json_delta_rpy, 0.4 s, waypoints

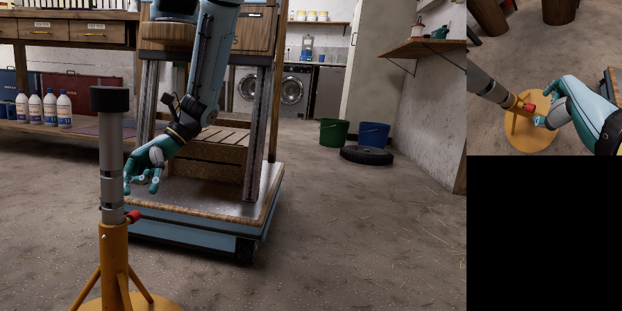R 636 32 327, 63 15 -76, -3 -98 -22, 31, tips 15 15 124, 15 79 125, 6 44 74, -10 40 66, -21 39 59. Camera 1220 377 578, -94 -23 -24, -25 97 7

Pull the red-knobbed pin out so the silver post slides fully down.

{"arm": {"position": {"x": 34.2, "y": 8.3, "z": -37.6}, "rotation": {"roll": -0.1, "pitch": 0.2, "yaw": 0.9}, "grip": 0.24, "thumb": {"thumb_x": -0.1, "thumb_y": 7.0, "thumb_z": 0.0}, "index": {"index_x": 0.1, "index_y": -8.2, "index_z": 0.0}, "middle": {"middle_x": -0.2, "middle_y": 0.1, "middle_z": -0.1}, "ring": {"ring_x": -0.1, "ring_y": 0.2, "ring_z": 0.0}, "little": {"little_x": 0.2, "little_y": 0.0, "little_z": -0.1}}}
